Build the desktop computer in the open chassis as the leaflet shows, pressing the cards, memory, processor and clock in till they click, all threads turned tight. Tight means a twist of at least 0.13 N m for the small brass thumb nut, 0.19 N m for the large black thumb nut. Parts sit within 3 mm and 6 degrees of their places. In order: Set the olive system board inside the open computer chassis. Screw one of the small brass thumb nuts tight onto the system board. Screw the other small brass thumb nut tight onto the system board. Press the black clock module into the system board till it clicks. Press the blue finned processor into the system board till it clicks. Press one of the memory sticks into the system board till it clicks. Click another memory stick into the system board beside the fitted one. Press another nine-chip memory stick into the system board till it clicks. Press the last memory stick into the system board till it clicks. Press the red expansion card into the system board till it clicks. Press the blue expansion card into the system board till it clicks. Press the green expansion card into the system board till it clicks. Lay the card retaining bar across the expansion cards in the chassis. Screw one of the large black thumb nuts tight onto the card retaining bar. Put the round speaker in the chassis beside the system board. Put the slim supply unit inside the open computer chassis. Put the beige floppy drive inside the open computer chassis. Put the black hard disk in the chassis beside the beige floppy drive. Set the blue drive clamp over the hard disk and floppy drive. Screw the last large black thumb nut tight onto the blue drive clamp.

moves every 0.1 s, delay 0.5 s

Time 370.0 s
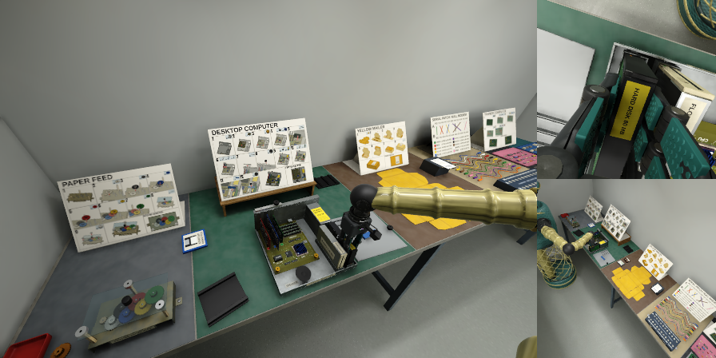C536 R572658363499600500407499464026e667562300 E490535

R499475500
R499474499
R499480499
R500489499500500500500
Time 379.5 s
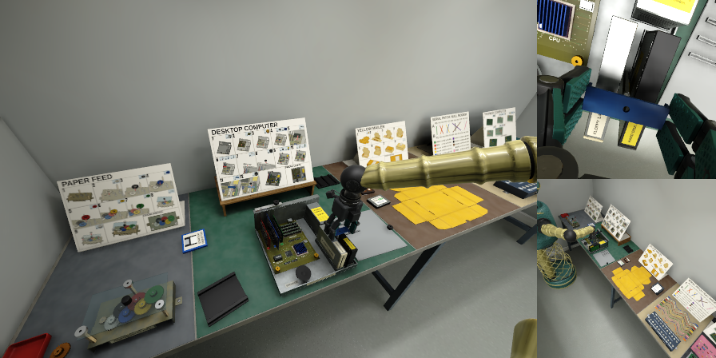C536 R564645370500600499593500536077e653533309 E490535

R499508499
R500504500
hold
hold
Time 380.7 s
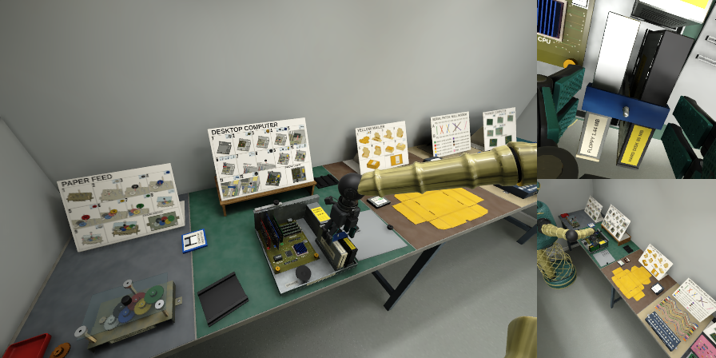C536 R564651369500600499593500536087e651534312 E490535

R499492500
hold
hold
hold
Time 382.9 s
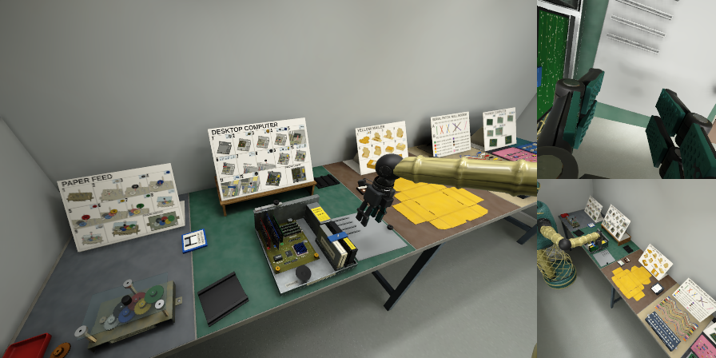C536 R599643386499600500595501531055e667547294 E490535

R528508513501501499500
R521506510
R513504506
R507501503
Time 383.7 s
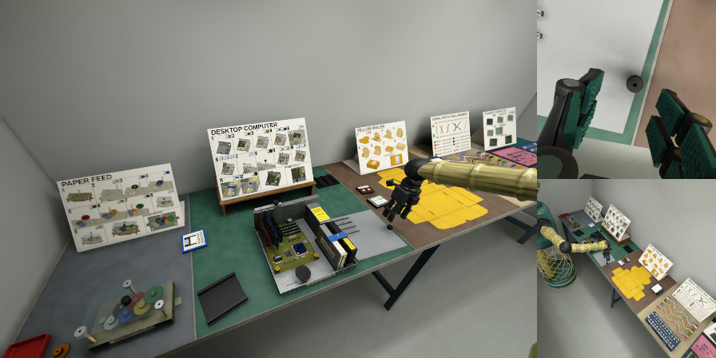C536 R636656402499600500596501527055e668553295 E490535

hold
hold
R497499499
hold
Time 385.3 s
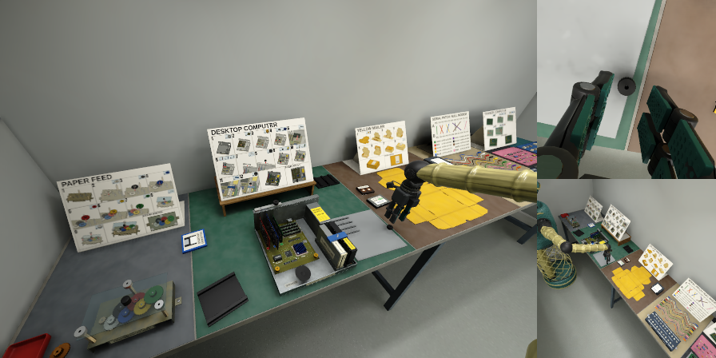C536 R637660403500600500596500527037e667554297 E490535

R499508499
R498503500
hold
hold
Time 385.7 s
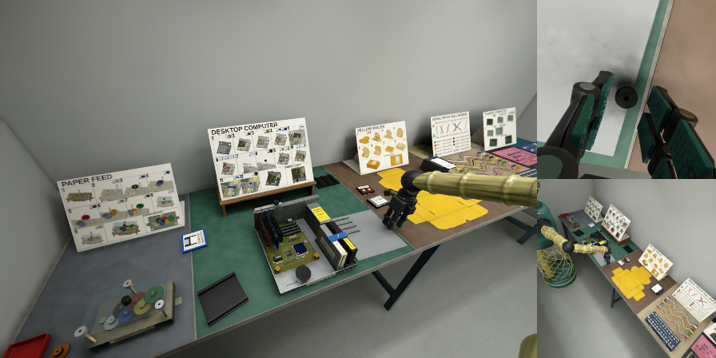C536 R638670402500600499596500527037e666555300 E490535

R498499499500500500481
hold
hold
hold
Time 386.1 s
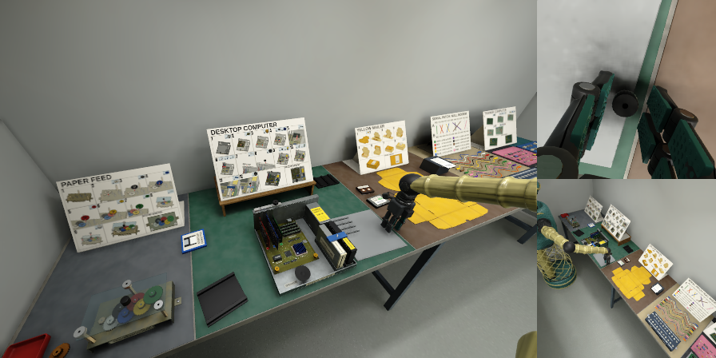C536 R637674402500600500596500527037e664556301 E490535

hold
R500500500500500500496
hold
hold
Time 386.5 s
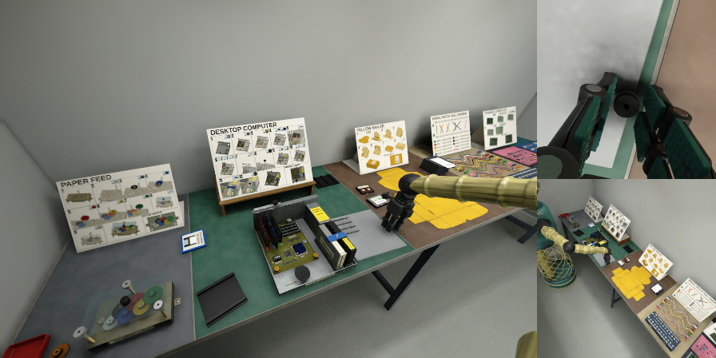C536 R636674402500600500596500527022e663556301 E490535

hold
hold
R501500500
R502500500
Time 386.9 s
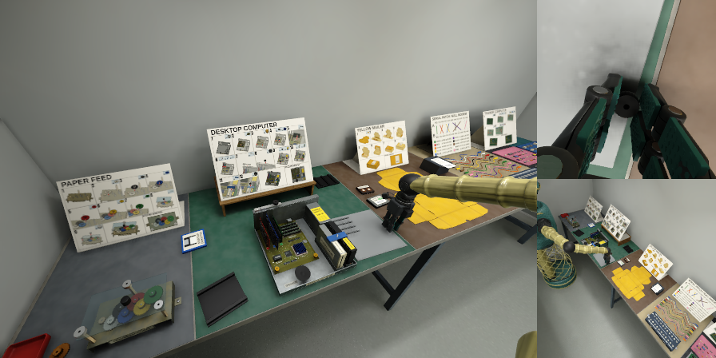C536 R637674402500600500596500527022e664556302 E490535

R502500500
hold
hold
R499499499
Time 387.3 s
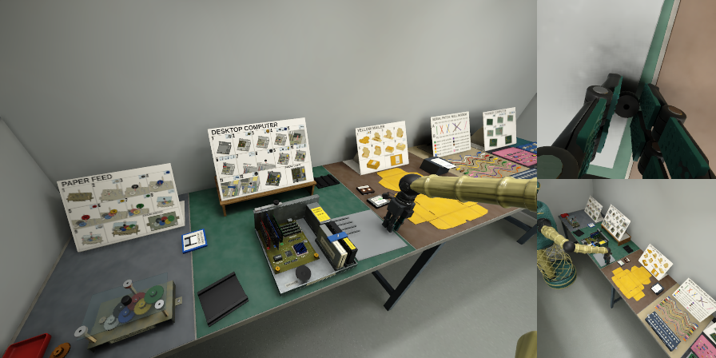C536 R638674402500600500596500527022e665556302 E490535

R499495499
R499488500
R499478500e505499490
R497469499500498500490e507499486
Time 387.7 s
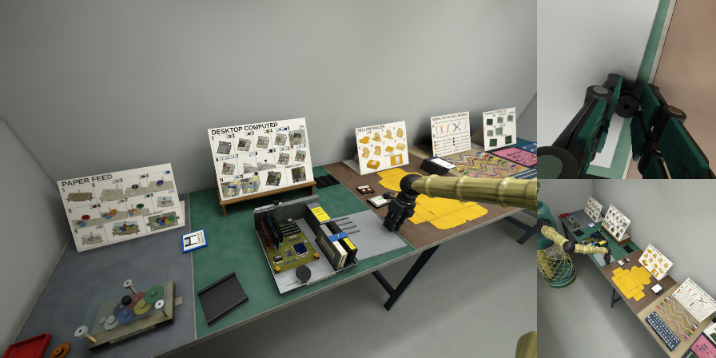C536 R639674403499600500596501527022e665556302 E490535

R489465495500489499500
R478465490500479499500
R469473487500471500500
R463481485499465500500e503500493
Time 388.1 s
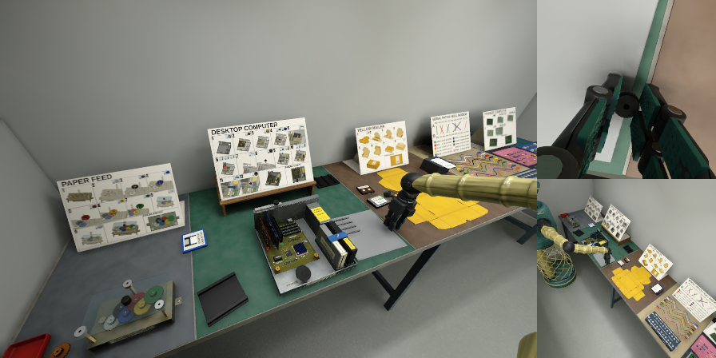C536 R638671402500600500596501527022e665556301 E490535

R461485484499462499500
R460486483500462500500
R461486484500462500500
R462486483499462500500e500499500
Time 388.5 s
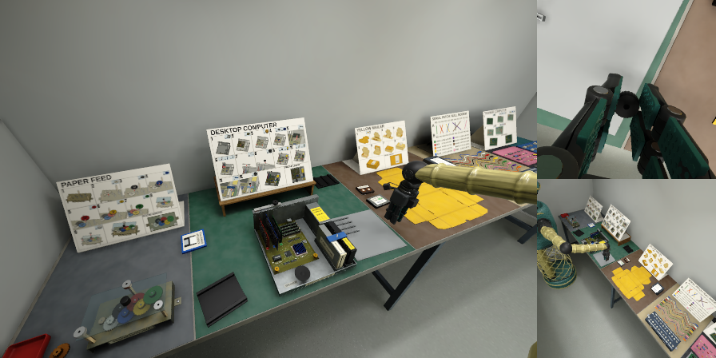C536 R631657400500600500588500548021e667555294 E490535

R462486484499463500500
R463488484500463501500
R464488485500462501500
R466487485499462501500e496493505
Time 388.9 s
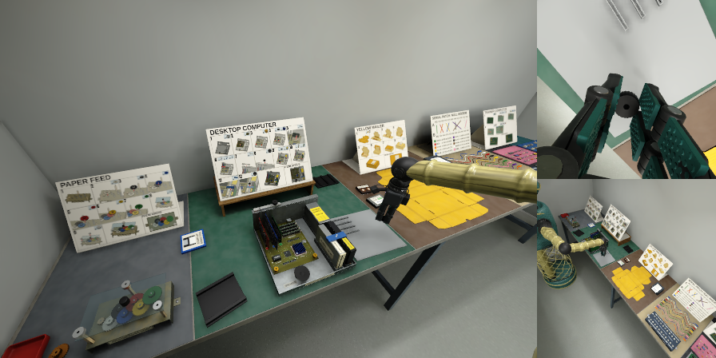C536 R615650392500600500548499587021e667553292 E490535

R466488485499462501500e495491506
R464490484500463500500e493489508
R461490484500463500500e491488511
R460492483499462500500e489487514
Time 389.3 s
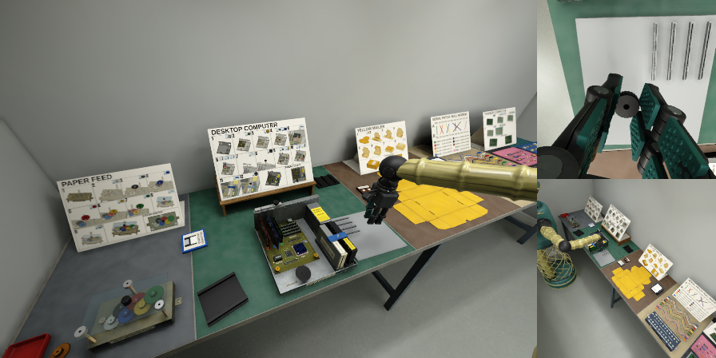C536 R600644385501600500493500600021e669550293 E490535

R462496484499463500500e489488515
R465499485500466501500
R471502487500472501500
R478505490500478501500
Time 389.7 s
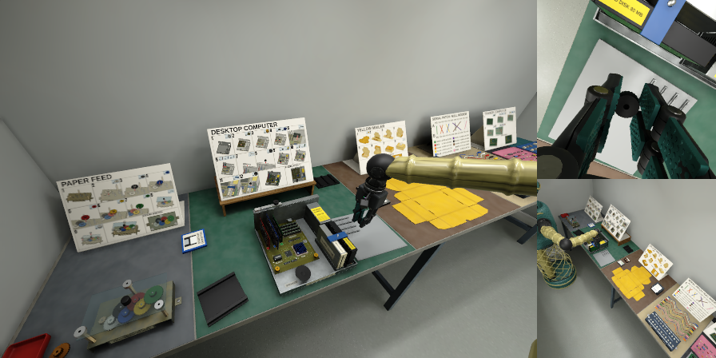C536 R584639378501600501440500580021e665546296 E490535

R486508495499487501500
R494509498
R499506499500499500500
hold
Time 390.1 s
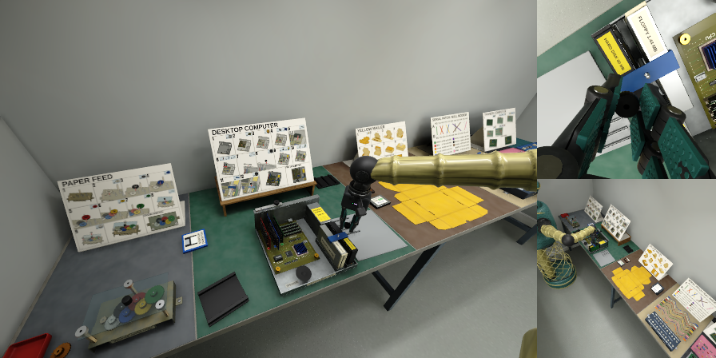C536 R569638372501600500408500538021e661540303 E490535

hold
hold
hold
hold
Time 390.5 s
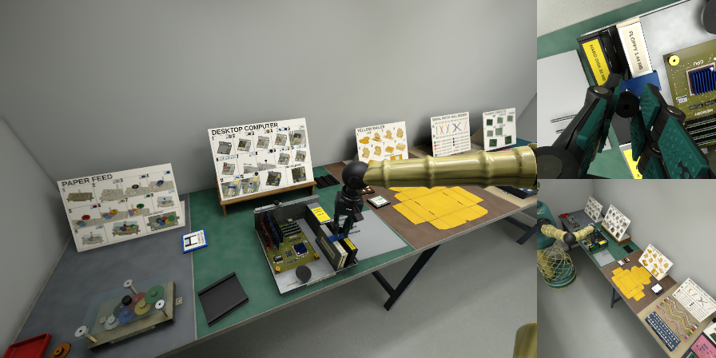C536 R565641369500600499403500523021e657538307 E490535

R499503500
R498507500
R498509500e500505503
R498510500
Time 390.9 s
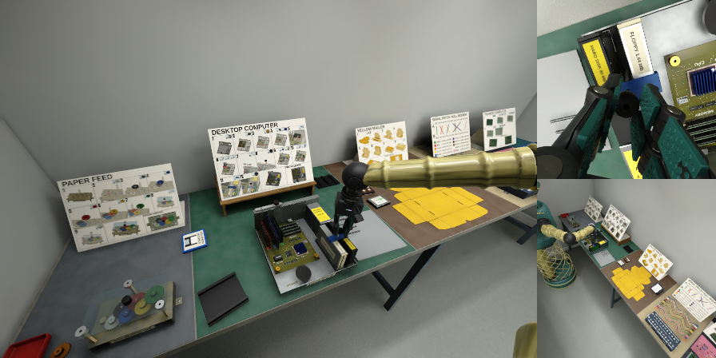C536 R565641369500600500403500522021e657539307 E490535

R499509500
R500507500
R500504500
hold
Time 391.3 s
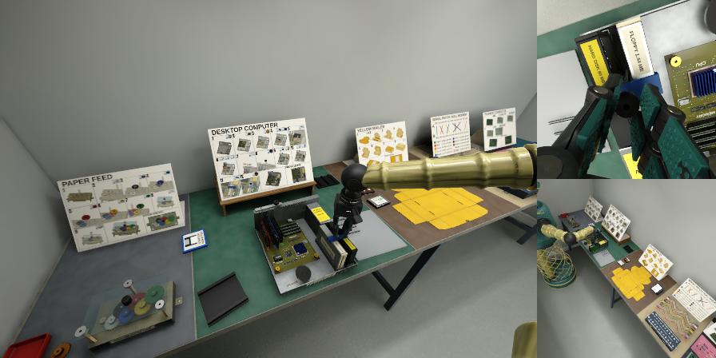C536 R564644369500600500403500522021e656539308 E490535

hold
R500503500501522500500
R500503500501544500500e499498500
R500503500500552500500
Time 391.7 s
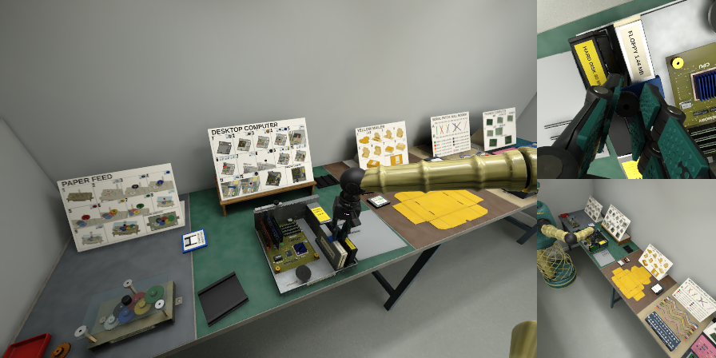C536 R564646370500600500403500522021e656540309 E490535

R500503500500552500500e499498501
R500503500500552500500
R500503500500553500500e498497501
R500503500501553500500
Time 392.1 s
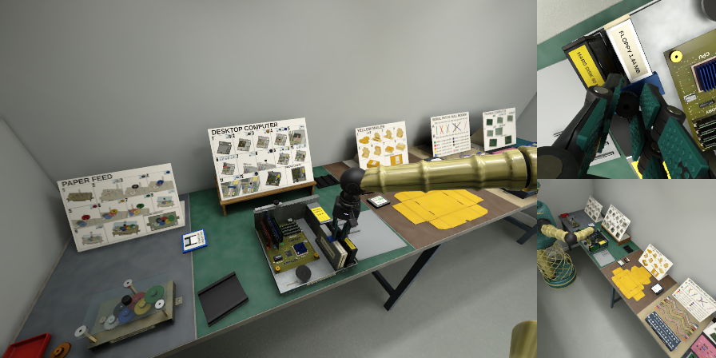C536 R564646370500600500410500543021e656539310 E490535

R500503500501553500500e497496501
R500503500500553500500
R500503500500553500500e497496502
R500503500500552499500e497496502
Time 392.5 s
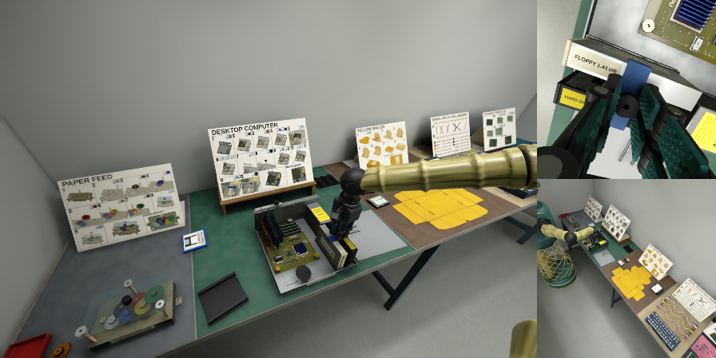C536 R564647370500600499466500594021e655538310 E490535

R500503500500552500500
R500503500500553499500e496494502
R500503500500553499500
R500503500500553500500e495493502
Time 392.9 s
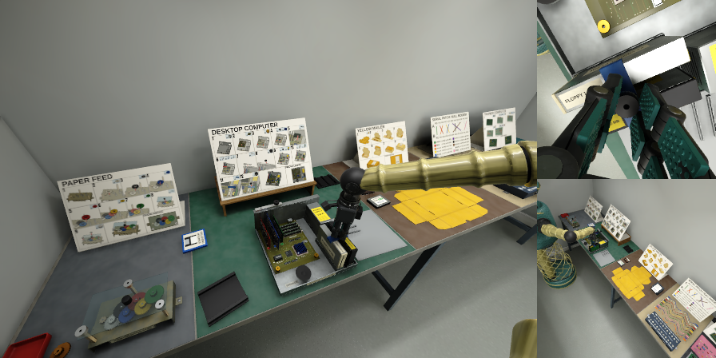C536 R564646370500600499543501590021e654535310 E490535

R500502500500553500500e495493502
R500502500500552500500e495494502
R500502500499552500500e494492503
R500502500499553500500e494492503
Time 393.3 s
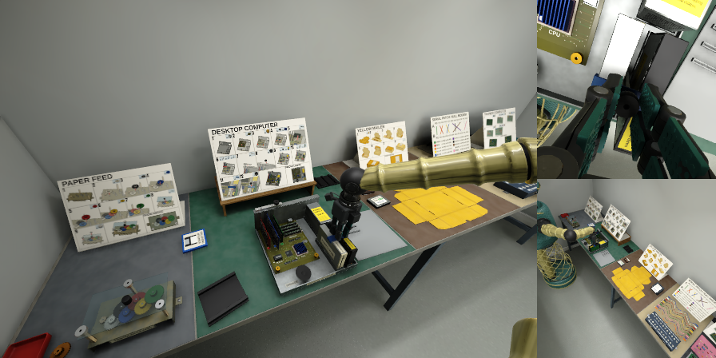C536 R564646370500600500594500534021e653533310 E490535

R500502500500553500500e493491502
R500502500500553500500e493491502
R500502500499553500500e492491503
R500502500499552500500e492490503
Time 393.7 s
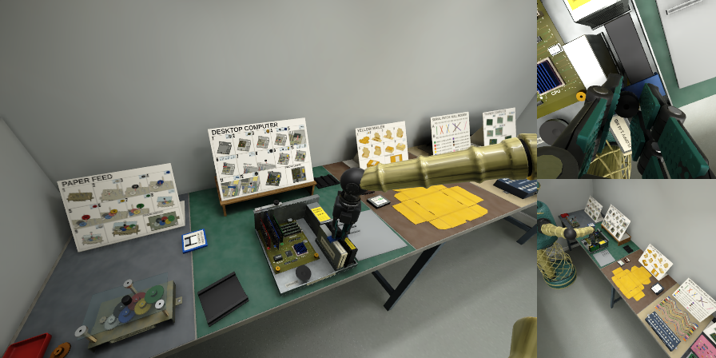C536 R564646369499600500591500458021e651530310 E490535

R500502500499551500500e492490503
R500502500499535500500
R500502500499515500500
hold
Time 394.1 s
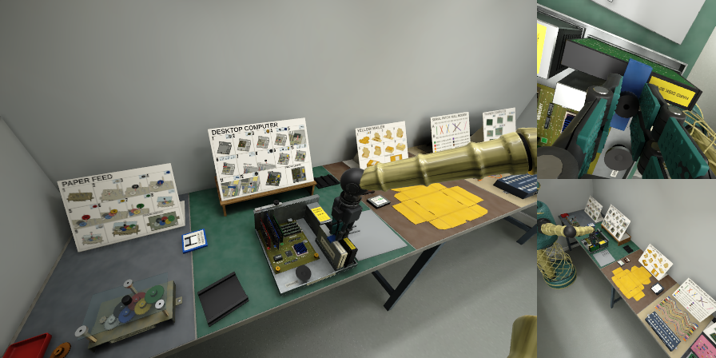C536 R564647369500600500534500406021e648526311 E490535

hold
R500502500500500500511
hold
hold
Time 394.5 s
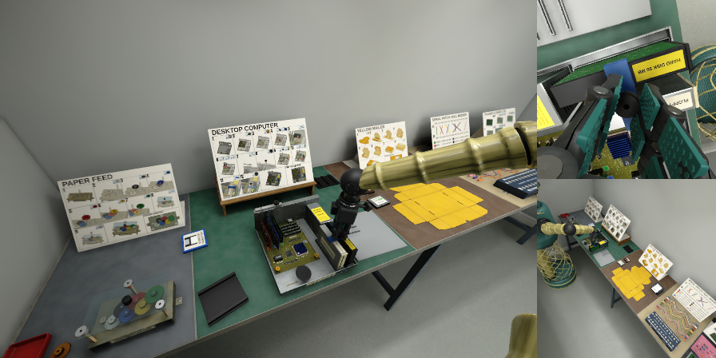C536 R564647369500600500475500403021e645521312 E490535

hold
R499499500499499500500
R499499499500483500500e504507499
R499500500500462500500
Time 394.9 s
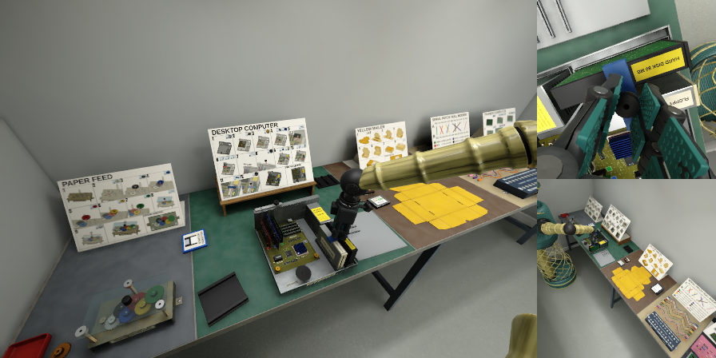C536 R564647369500600501474501403026e645521312 E490535

R500500500500451500500e509512498
R500500500500449500500
R500501499500449500500e507512499
R499499499500449500500
